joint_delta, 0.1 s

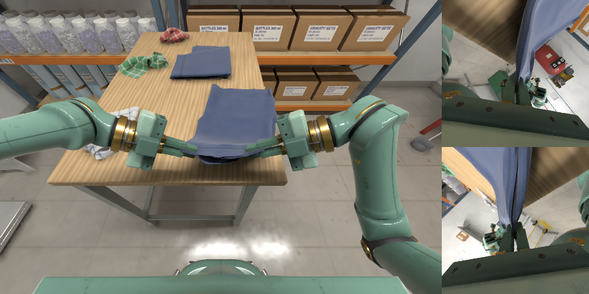R joints 30 24 -11 135 115 -111 -46, 399 -74 929, 9 84 -54, -61 -38 -70, 7. L joints 82 63 -80 134 108 -41 -69, 401 70 927, 9 -84 -54, 62 -38 69, 5. Torso joints 223. Base. Head 0 55. Camera 190 0 1245, 57 0 -82, 0 -100 0

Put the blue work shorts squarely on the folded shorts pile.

R571524484467524526605501 L546489512466577470575495 T499 B500500500
